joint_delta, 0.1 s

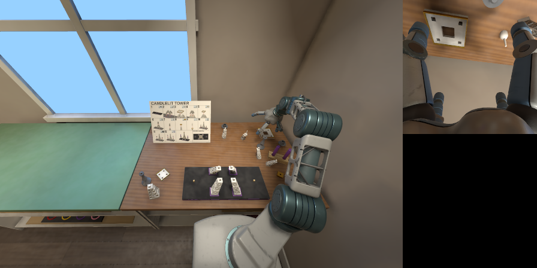R joints 54 -34 40 74 -12 37 -63, 733 -276 151, 48 1 -87, 52 80 30, 160, tips 0 -94 158, 94 0 158, 0 93 157, -93 0 157. Torso joints 578. Base. Head 0 45. Camera 21 163 753, 71 0 -71, 0 -100 0

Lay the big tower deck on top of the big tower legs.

R467568595391471482523500i500500500m500500500r500500500 B500500500
